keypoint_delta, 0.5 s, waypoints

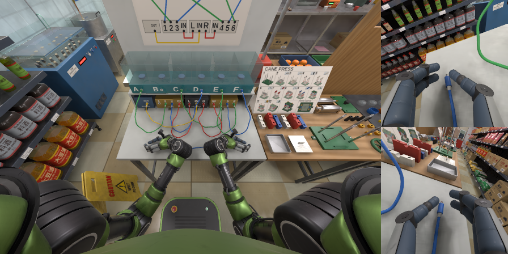R 310 644 329, 94 34 1, 14 -39 -91, 20, tips 0 -19 146, 12 18 147, -12 18 147. L -236 644 331, -94 34 5, 19 38 91, 18, tips 0 17 145, 12 -17 146, -12 -18 146. Base. Head 0 55. Camera 1503, 0 82 57, 100 0 0

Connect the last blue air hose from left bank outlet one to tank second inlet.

R497527500500498495499501503t500501500i500499500m500498500 L503527500499499496501502504t500501501i500501501m500501501 B500500500
